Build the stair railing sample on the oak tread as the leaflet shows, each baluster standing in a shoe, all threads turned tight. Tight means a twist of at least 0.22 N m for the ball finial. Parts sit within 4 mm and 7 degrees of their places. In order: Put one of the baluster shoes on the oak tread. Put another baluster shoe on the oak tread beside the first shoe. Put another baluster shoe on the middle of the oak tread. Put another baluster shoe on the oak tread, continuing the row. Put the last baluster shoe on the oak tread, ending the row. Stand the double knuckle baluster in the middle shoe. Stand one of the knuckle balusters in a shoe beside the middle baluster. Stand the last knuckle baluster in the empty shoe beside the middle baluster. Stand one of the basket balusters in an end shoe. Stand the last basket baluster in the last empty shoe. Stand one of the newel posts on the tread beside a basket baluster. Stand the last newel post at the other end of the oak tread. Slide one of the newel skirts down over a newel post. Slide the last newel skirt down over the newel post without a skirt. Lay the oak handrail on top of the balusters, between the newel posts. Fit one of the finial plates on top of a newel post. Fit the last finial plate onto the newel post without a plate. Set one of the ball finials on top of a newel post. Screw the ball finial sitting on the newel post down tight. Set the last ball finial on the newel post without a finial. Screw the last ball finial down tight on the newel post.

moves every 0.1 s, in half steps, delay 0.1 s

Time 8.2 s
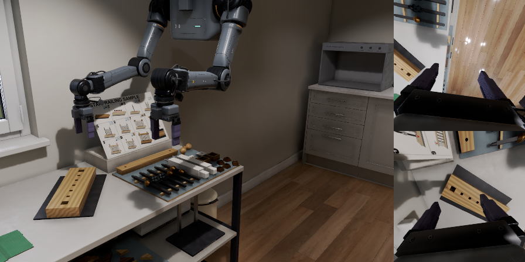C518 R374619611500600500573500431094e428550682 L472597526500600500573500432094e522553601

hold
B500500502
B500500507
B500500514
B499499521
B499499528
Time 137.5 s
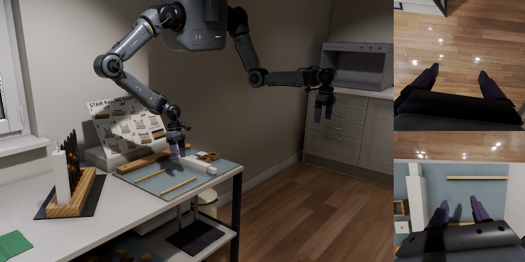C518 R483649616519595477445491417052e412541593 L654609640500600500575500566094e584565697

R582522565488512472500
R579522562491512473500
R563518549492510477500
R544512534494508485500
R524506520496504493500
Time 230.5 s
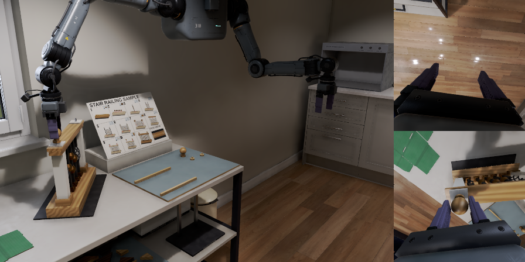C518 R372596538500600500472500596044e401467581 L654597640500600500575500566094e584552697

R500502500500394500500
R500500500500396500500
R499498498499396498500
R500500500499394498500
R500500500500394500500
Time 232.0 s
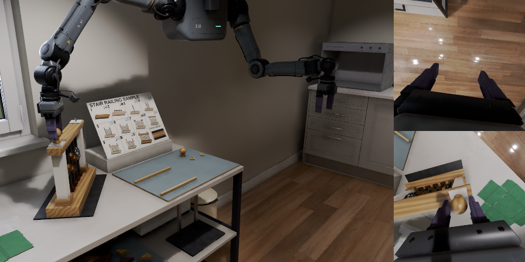C518 R372596538500600500515500401044e412467571 L654597640500600500575500566094e585553696

R500500500500394500500
R500500500500402500500
R500500500500440500500
R498500501500480500500
R500500500
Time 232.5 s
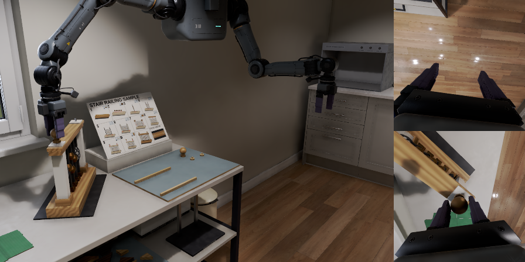C518 R372596538500600500585500447044e417469568 L654597640500600500575500566094e584553697

R500500500500500500482
hold
hold
hold
hold
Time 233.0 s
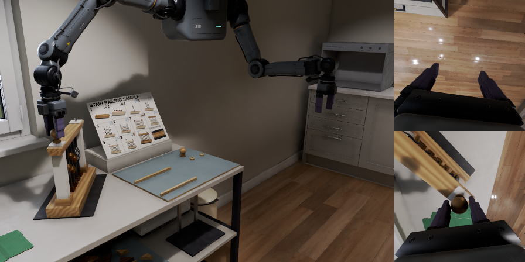C518 R372596538500600500586500449043e417469568 L654597640500600500575500566094e584553696

hold
R500500500500508500500
R500500500500546500500
R500500500500586500500
R500500500500604500500
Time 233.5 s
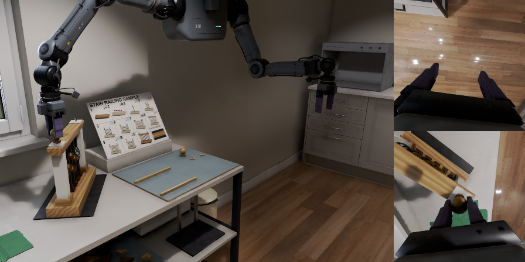C518 R372596538500600500571500430036e416469568 L654597640500600500575500566094e584553696

R500500500500608500500
R500500500500608500500
R500500500500608500500
R502500499500608500500
R502500499500608500500
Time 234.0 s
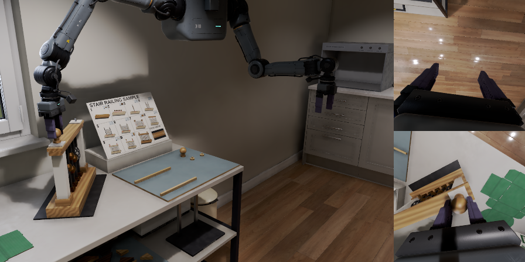C518 R372596538500600500466500406036e409466574 L654597640500600500575500566094e584553696

R500500500500606500500
R500500500500606500500
R500500500500608500500
R499500498500608500500
R499500498500608500500
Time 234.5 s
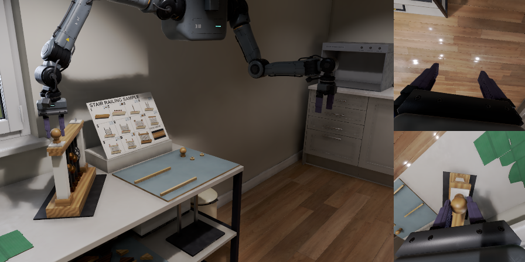C518 R372596538500600500405500470036e405466577 L654597640500600500575500566094e584553696

R500500500500608500500
R500500500500608500500
R500500500500608500500
R499500498500608500500
R499500498502608499500
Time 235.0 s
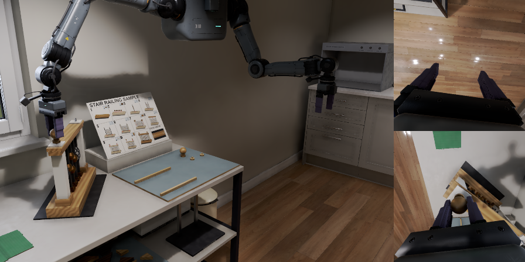C518 R372596538500600500425500566036e402466580 L654597640500600500575500566094e584553696

R500502500502608499500
R500502500500606500500
R500502500501606502500
R500502500501608502500
R500502500500608500500
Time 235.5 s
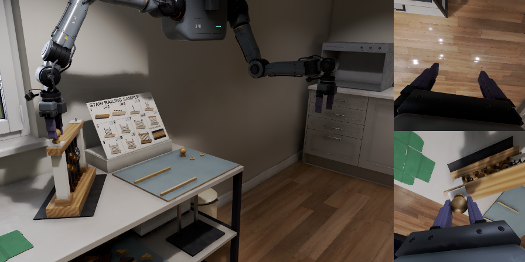C518 R372596538500600500527500596036e399468583 L654597640500600500575500566094e584553696

R500502500500608500500
R500502500500608500500
R501502502500608500500
R501502502500608500500
R501502502500608500500
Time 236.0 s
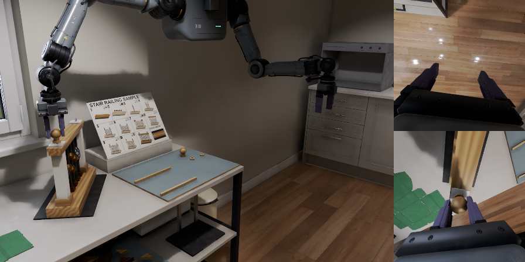C518 R372596538500600500593500536036e397469584 L654597640500600500575500566094e584553696

R500502500500608500500
R500500500502608499500
R501500502502608499500
R501500502500600500500
R500500500500562500500
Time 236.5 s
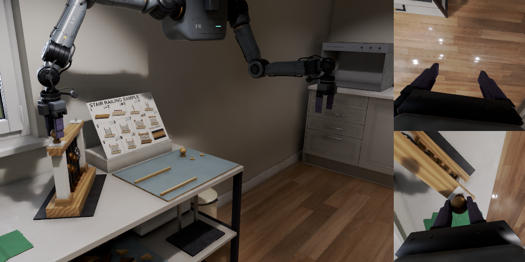C518 R372596538500600500579500439036e396470586 L654597640500600500575500566094e584553696

R500500500500522500500
hold
hold
R500500500500500500510
R500500500500500500508
hold
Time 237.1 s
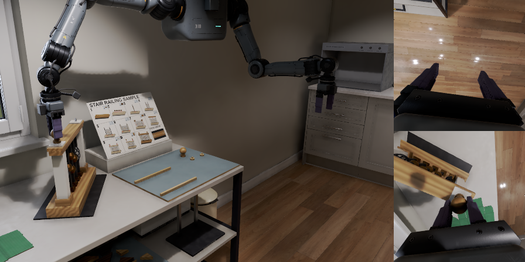C518 R372596538500600500567500426036e396470586 L654597640500600500575500566094e584553696

hold
R500500500500492500500
R500500500500454500500
R500500500500412500500
R500500500500394500500
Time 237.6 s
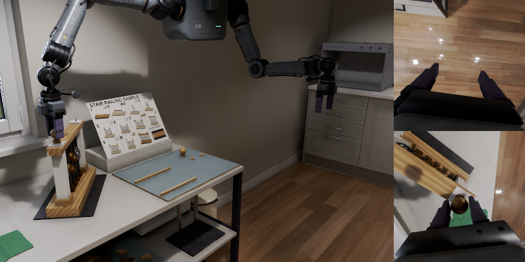C518 R372596538500600500583500444044e396470586 L654597640500600500575500566094e584553696

R500500500500392500500
R500500500499392498500
R500500500499390498500
R500500500500390500500
R502500499500390500500
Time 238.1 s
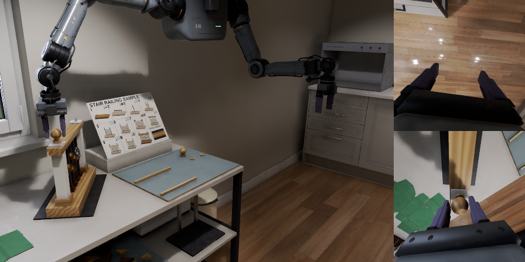C518 R372596538500600500585499552044e398469584 L654597640500600500575500566094e584553696

R500500500500392500500
R498500501500392500500
R500500500500390500500
R500500500498392501500
R500500500498392499500
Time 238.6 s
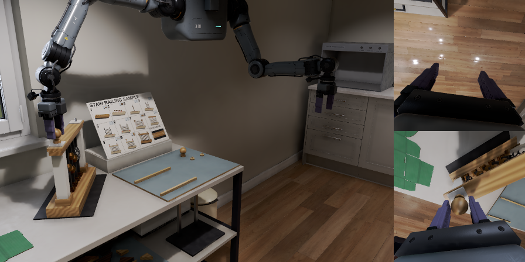C518 R372596538500600500499500600044e400468582 L654597640500600500575500566094e584553696

R500500500500392500500
R499500498500390500500
R499500498500390500500
R500500500500392500500
R500500500500392500500
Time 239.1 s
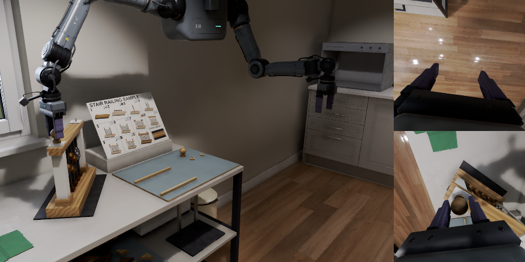C518 R372596538500600500413500550044e402467580 L654597640500600500575500566094e584553696

R500500500499392498500
R500500500499392498500
R500500500500390500500
R500500500500398500500
R500500500500438500500
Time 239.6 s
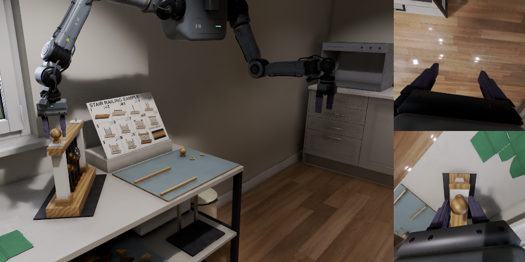C518 R372596538500600501412500452044e405466577 L654597640500600500575500566094e584553697

hold
R500500500500498500500
R500500500500500500482
hold
hold
hold
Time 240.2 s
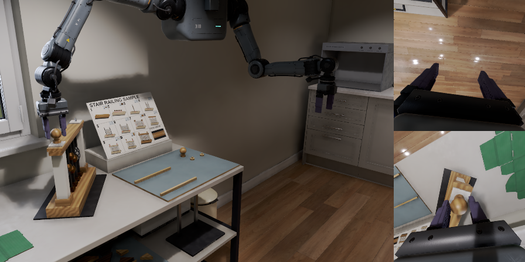C518 R373596538500600501417500444041e405466577 L654597640500600500575500566094e584553696

hold
hold
R500500500500508500500
R498500501500546500500
R498500501500588500500
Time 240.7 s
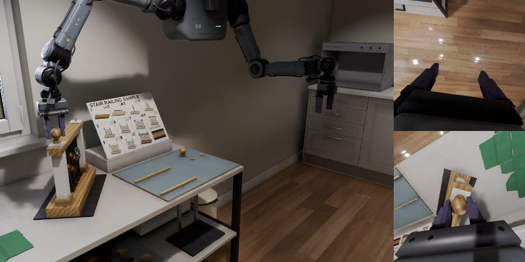C518 R373596538500600501410500457036e405466577 L654597640500600500575500566094e584553696

R500500500500606500500
R500500500500608500500
R500500500500610500500
R500500500500610500500
R500500500500610500500
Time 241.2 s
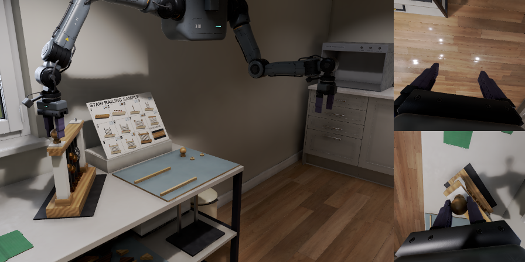C518 R372596538500600500417500555036e401467580 L654597640500600500575500566094e584553696

R500500500500610500500
R500500500501610502500
R500500500501610502500
R500500500500608500500
R500500500500608500500
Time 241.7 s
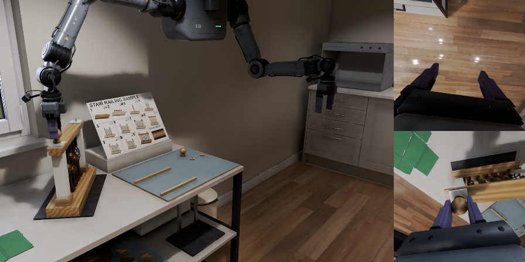C518 R372596538500600500496500600036e400468582 L654597640500600500575500566094e584553696

R500500500502610499500
R500500500500610500500
R500500500500610500500
R499500498500610500500
R499500498500610500500
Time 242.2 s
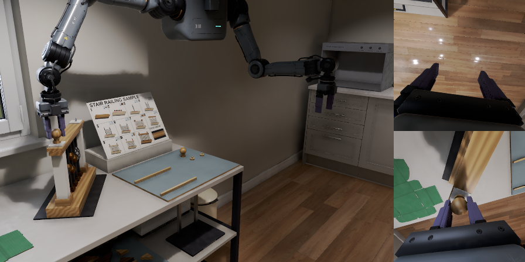C518 R372596538500600500589500545036e397469584 L654597640500600500575500566094e584553696

R500500500500610500500
R500500500500608500500
R499500498500610500500
R499500498500610500500
R500500500500602500500
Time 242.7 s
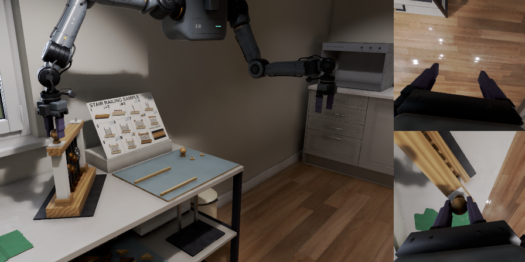C518 R372596538500600500584500445036e396470586 L654597640500600500575500566094e584553696

R500500500500564500500
hold
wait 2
R500500500500500500510
R500500500500500500508
hold
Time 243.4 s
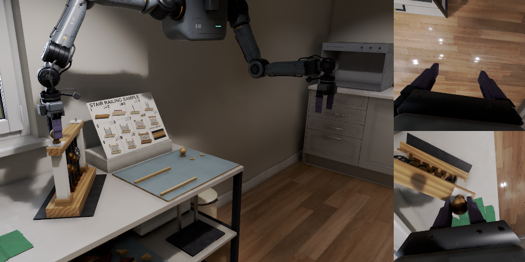C518 R372596538500600500565500424036e396471586 L654597640500600500575500566094e584553696

hold
hold
hold
R500500500500476500500
R500500500500430500500
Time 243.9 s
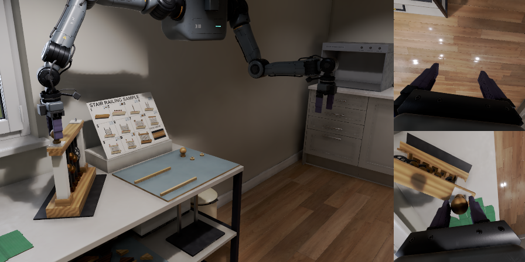C518 R372596538500600500567500426044e396471586 L654597640500600500575500566094e584553696

R500500500500400500500
R500500500500392500500
R502500499500390500500
R500500500500390500500
R500500500500392500500
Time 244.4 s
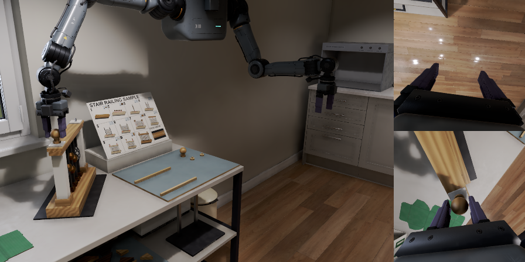C518 R372596538500600500600500501044e397470585 L654597640500600500575500566094e584553696

R500500500500392500500
R500500500499390498500
R500500500500390500500
R500500500500390500500
R500500500500390500500
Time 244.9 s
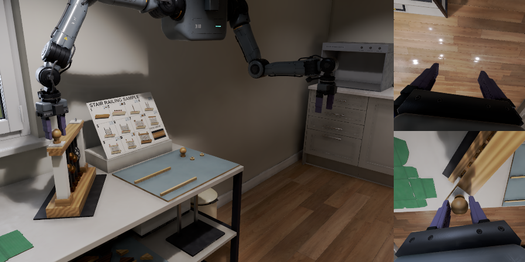C518 R372596538500600500550500587044e398469583 L654597640500600500575500566094e584553696

R500500500500392500500
R500500500500392500500
R500500500499390498500
R500498500500390500500
R499498498498390501500
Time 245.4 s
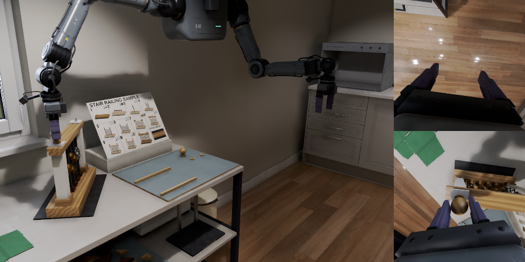C518 R373597538500600501450500587044e400468581 L654597640500600500575500566094e584553696

R499500498500390500500
R498502501500392500500
R500500500499392498500
R500500500499390498500
R500500500500390500500
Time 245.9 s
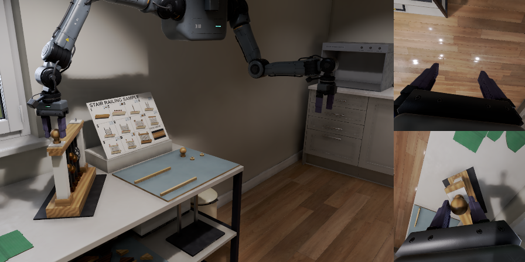C518 R372596538500600500400500490044e404467578 L654597640500600500575500566094e584553696

R500500500500392500500
R500500500500392500500
R500500500500416500500e517500485
R500500500500460500500
R500500500500490500500
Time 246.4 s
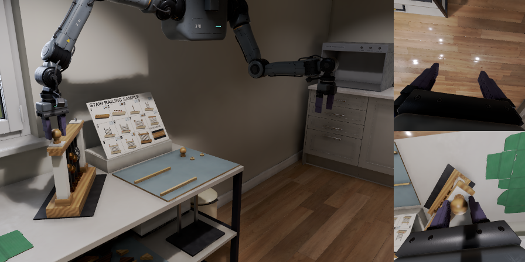C518 R373597538500600501443500418044e407467575 L654597640500600500575500566094e584553697

hold
R500500500500500500482
hold
hold
hold
hold
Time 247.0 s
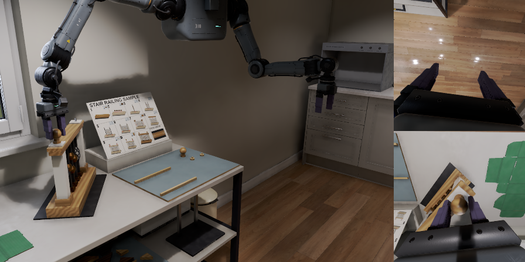C518 R373597538500600501447500415037e407467575 L654597640500600500575500566094e584553696

hold
R500500500500526500500
R500500500500570500500
R500500500500600500500
R500500500500608500500
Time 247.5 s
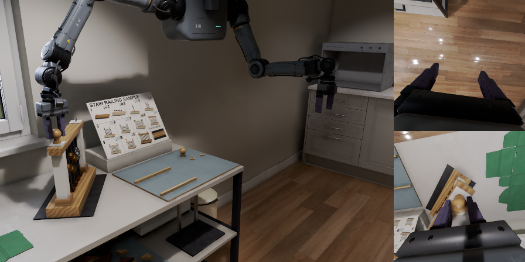C518 R373597538500600501428500431036e406467576 L654597640500600500575500566094e584553696

R500500500500608500500
R500500500500610500500
R500500500500610500500
R500500500500610500500
R500500500500610500500
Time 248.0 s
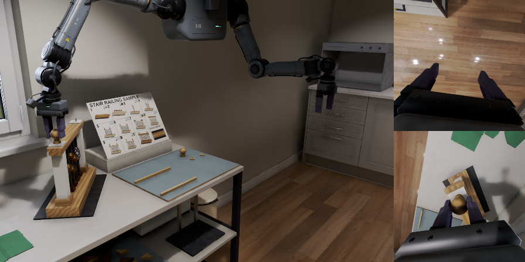C518 R373597538500600500404500527036e402467579 L654597640500600500575500566094e584553696

R500500500500610500500
R500500500500610500500
R500500500501610502500
R499500498501610502500
R500500500500608500500
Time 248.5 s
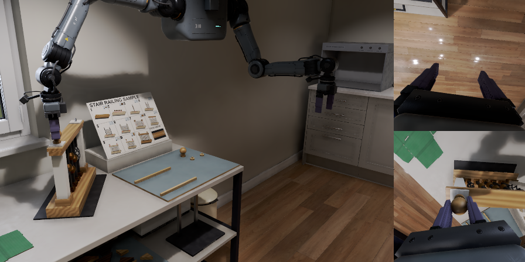C518 R373597538500600500476500597036e400468582 L654597640500600500575500566094e584553696

R500500500500608500500
R500500500502610499500
R500500500500610500500
R500500500500610500500
R500500500500610500500
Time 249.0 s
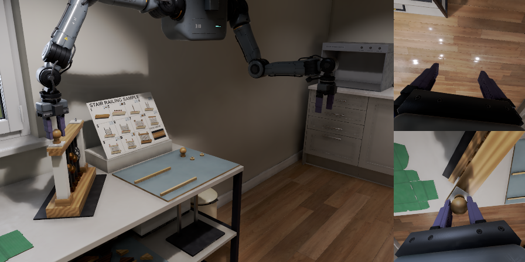C518 R372597538500600500571500570036e398469583 L654597640500600500575500566094e584553696

R500500500500610500500
R500500500500610500500
R500500500500610500500
R499500498500610500500
R500500500500610500500
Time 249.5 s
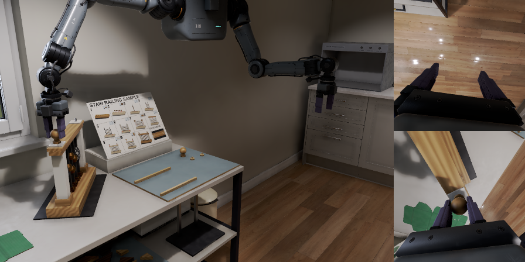C518 R373597538500600500596500473036e397470585 L654597640500600500575500566094e584553696

R500500500500584500500
R500500500500540500500
hold
hold
R499500498500500500510
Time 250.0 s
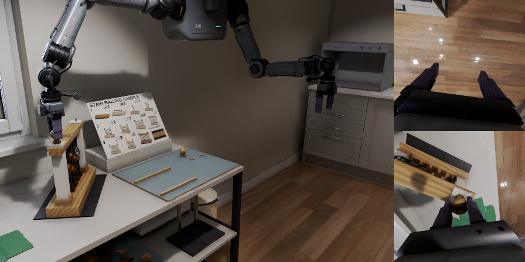C518 R373597538500600500565500424036e396471586 L654597640500600500575500566094e584553696

R499500498500500500508
hold
R500500500
R500500500500492500500
R500500500500456500500
R500500500500420500500
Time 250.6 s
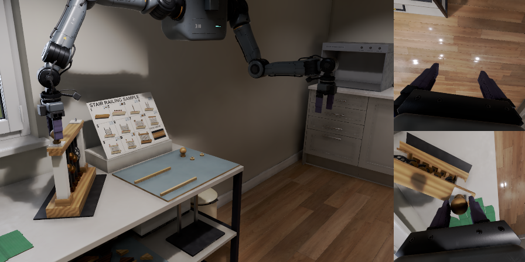C518 R372597538500600500570500428044e396471586 L654597640500600500575500566094e584553696

R501500502500402500500
R500500500499398498500
R500500500500398500500
R500500500500400500500
R500500500500400500500
